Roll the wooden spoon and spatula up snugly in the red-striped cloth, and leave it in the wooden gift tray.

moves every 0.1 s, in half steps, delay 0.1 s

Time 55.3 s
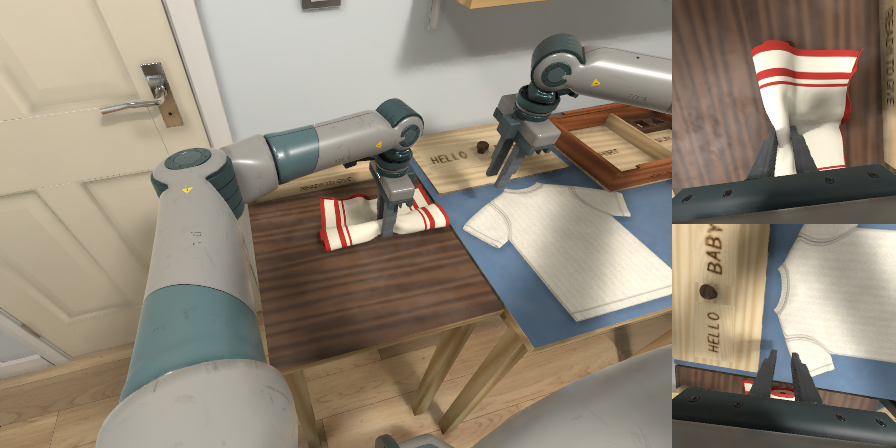C547 R587630401498600510523510403026e665569356 L525650382500600500476500597023e453580337

hold
L498498498500500500497
hold
hold
hold
L498460500
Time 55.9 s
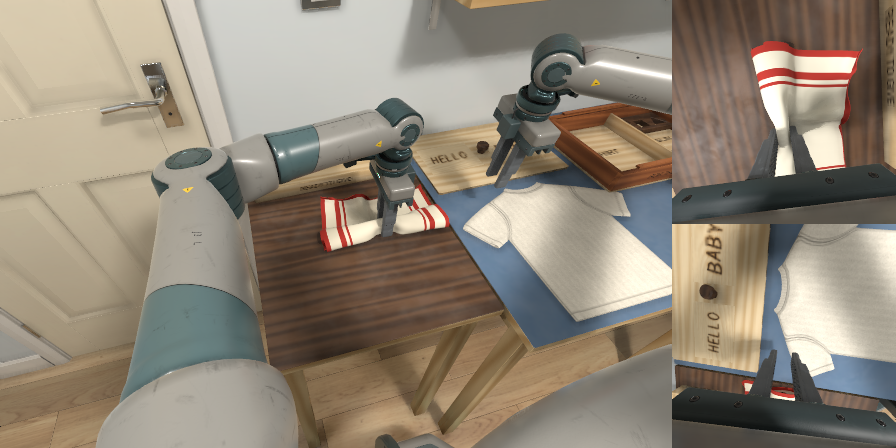C547 R587630401498600510523510403026e665569356 L525650382500600500476500597022e453580337

L498422502
L495390505
L491380506
L476384518502500500500
L458396529
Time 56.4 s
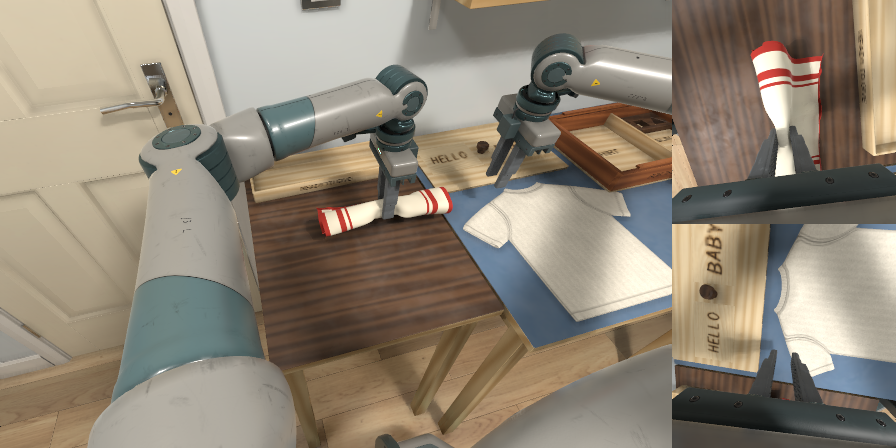C547 R587630400498600510523510403026e665569356 L524632384500600500476500597022e452569338

L435424545502498500500
L419450557504496501500
L408476563
L401490566504496501500
L399500567504496501500
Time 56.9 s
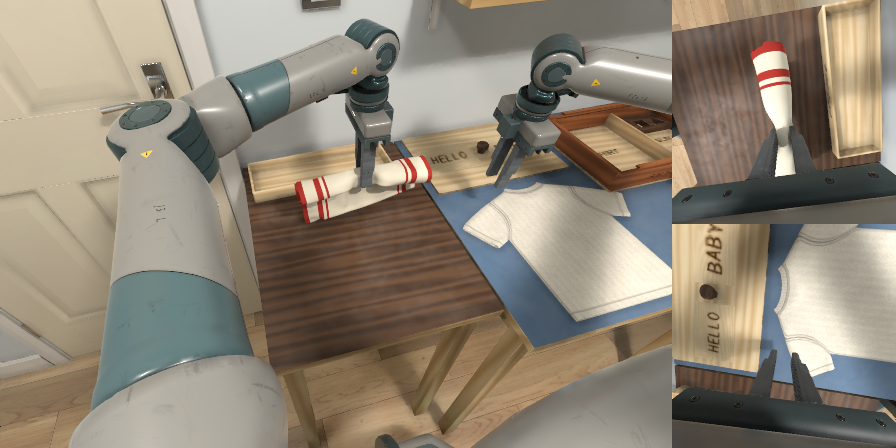C547 R587630401498600510523510403026e665569356 L509622395500600502475498597022e446563336

L403504564506496501500
L429502546
L459500525
hold
hold
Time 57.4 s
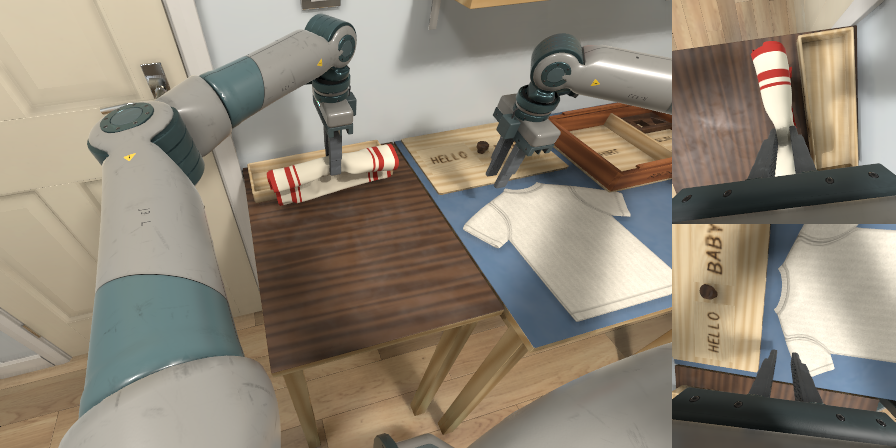C547 R587630401498600510523510403026e665569356 L496623404500600504473496596022e443563335

hold
hold
hold
hold
hold
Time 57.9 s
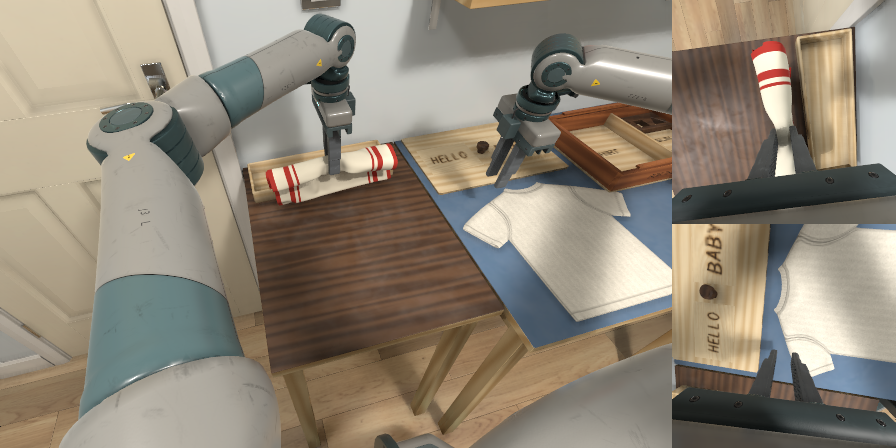C547 R587630401498600510523510403026e665569356 L496623404499600504473496596022e443563335

hold
L486510532
L476522569502498500500
L466534598504498503500
L465542607506496503500
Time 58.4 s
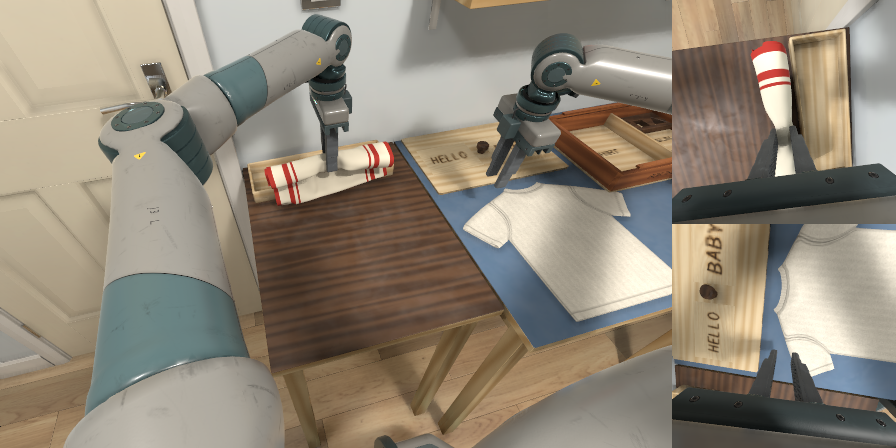C547 R587630400498599510523510403026e665569356 L493626413499600504472496596022e449564337

L466552602
L469560586
L476568557504500501497
L487574530
L492570509
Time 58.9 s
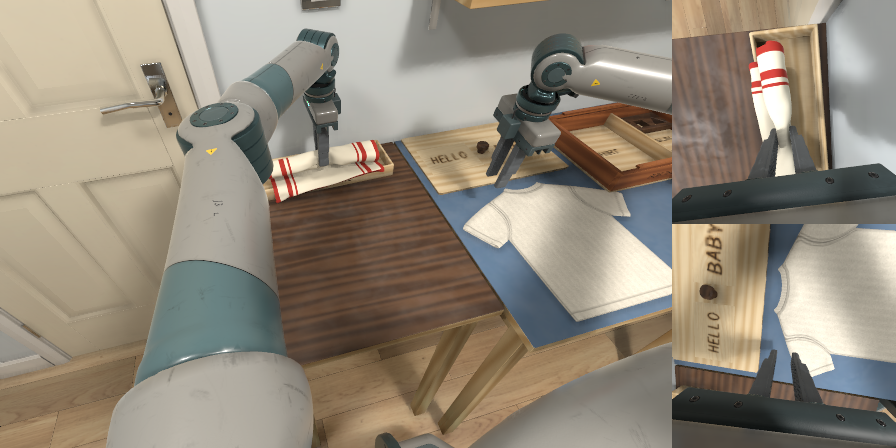C547 R587630401498600510523510403026e665569356 L489639429499600506471494596021e466569342

L496560501
L498546498
L501532496
L501518496
hold
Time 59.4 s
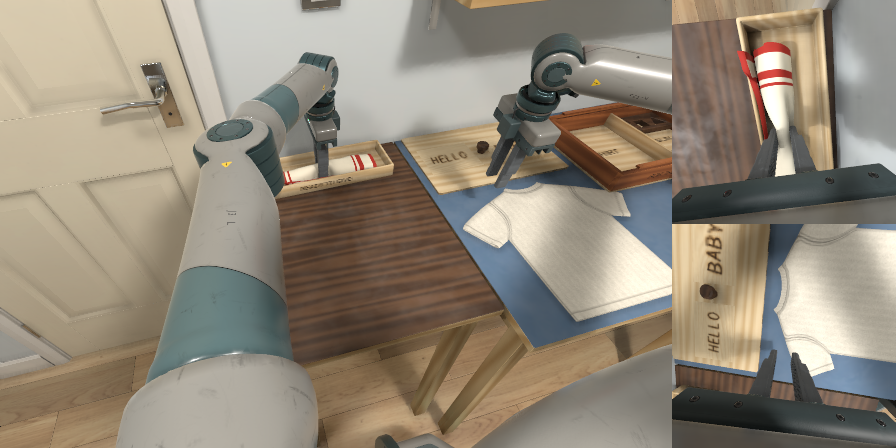C547 R587630400498599510523510403026e665569356 L488646429498600507471493596022e467573342

hold
hold
L498500498500500500500
hold
hold
hold
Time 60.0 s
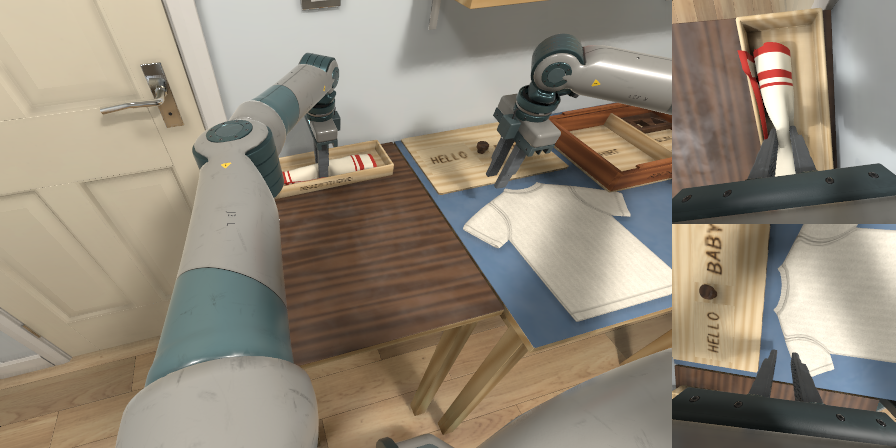C547 R587630401498600510523510403026e665569356 L488646430498600508472492596022e467573342

hold
L499496496
hold
hold
L499498496
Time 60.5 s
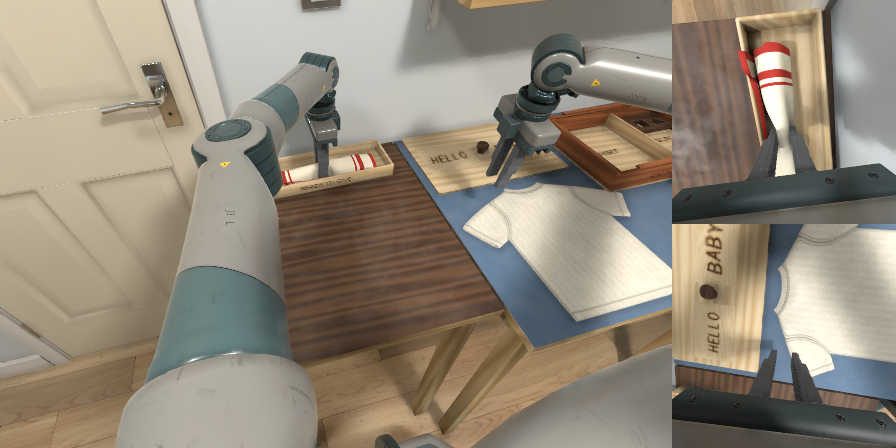C547 R587630401498600510523510403026e665569356 L488646430498600507471492596022e467573342

hold
hold
L499498496
hold
L499498496500500500510
L499498496500500500508
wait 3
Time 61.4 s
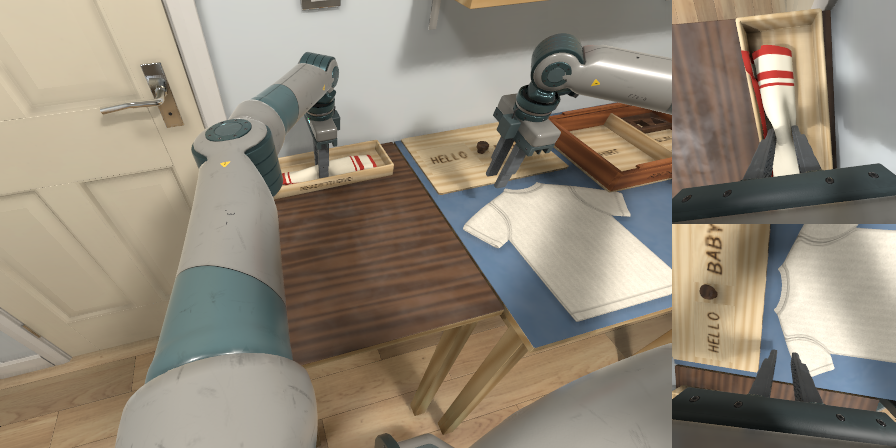C547 R587630401498600510523510403026e665569356 L488646430498600507471492596030e467573342

hold
L499496496
L499478494
L500450488
L498426475
L496414457
L488424433
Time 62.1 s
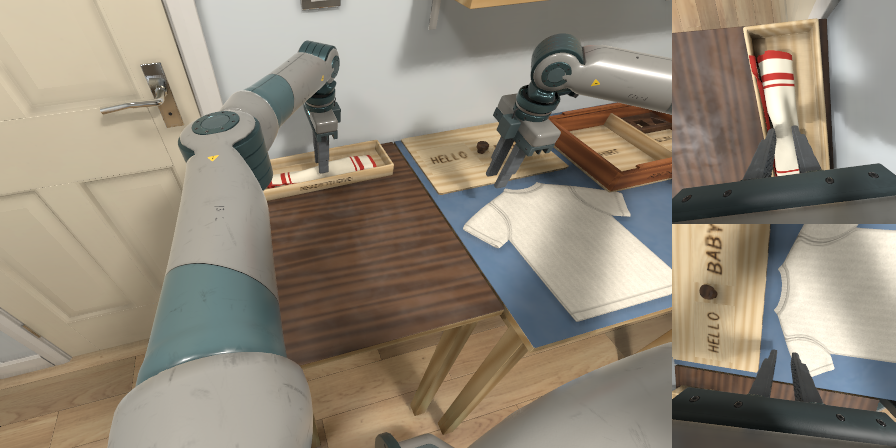C547 R587630401498600510523510403026e665569356 L488637427498600508471492596030e461568341

L484440410498500498500
L478458393
L478464382
L477468380
L479468378
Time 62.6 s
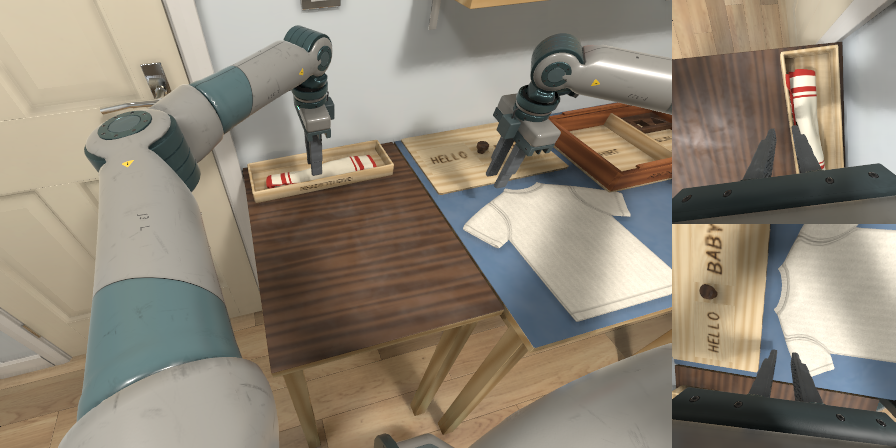C547 R587630401498600510523510403026e665569356 L485628408498600508471492595030e437564332

L477468378
L479468380
L480476405
L488486441
L495494471
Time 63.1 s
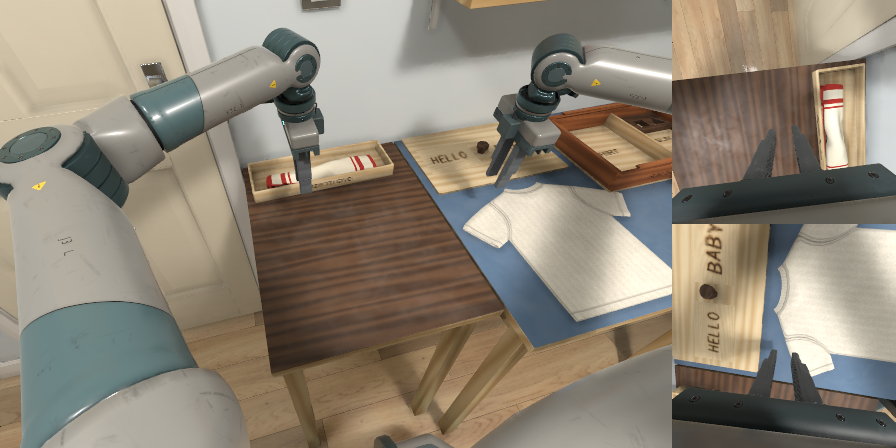C547 R587630400498599510523510403026e665569356 L481622388498600508472492596030e422563322

hold
hold
hold
hold
hold
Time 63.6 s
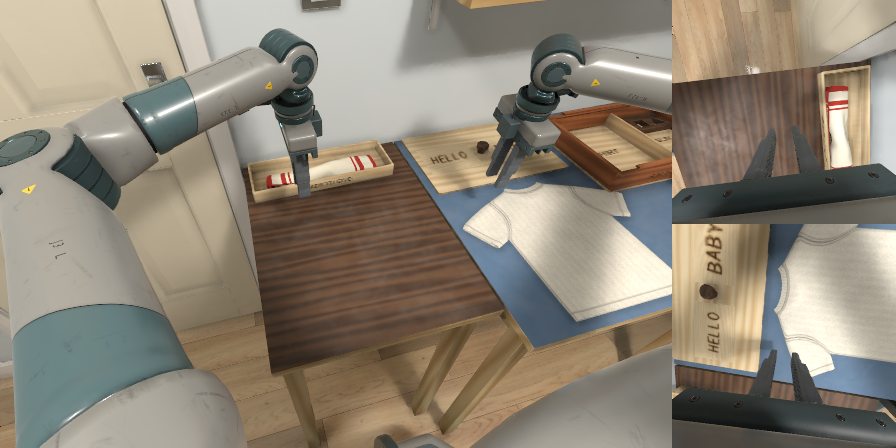C547 R587630400498600510523510403026e665569356 L480622387499600507471493596030e422563321

hold
hold
hold
hold
hold
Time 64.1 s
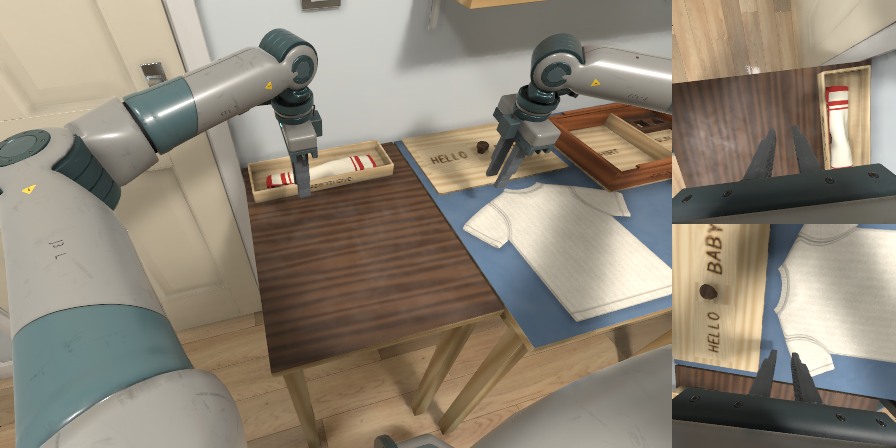C547 R587630401498600510523510403026e665569356 L480622387499600507471493596030e422563321

done
